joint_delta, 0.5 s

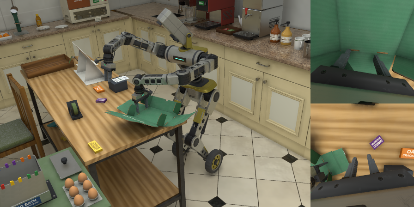R joints 126 40 -122 77 -69 80 -148, 553 -279 982, 21 -1 -98, -4 -100 0, 30. L joints 89 3 -93 64 -88 88 -32, 500 -19 816, -3 1 -100, 100 -4 -3, 69. Torso joints 290. Base. Camera 1684 1322 1781, -62 -63 -46, -68 73 -8

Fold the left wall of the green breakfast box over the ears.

R499500500498500500498500 L491358502335506503471501 B500500500
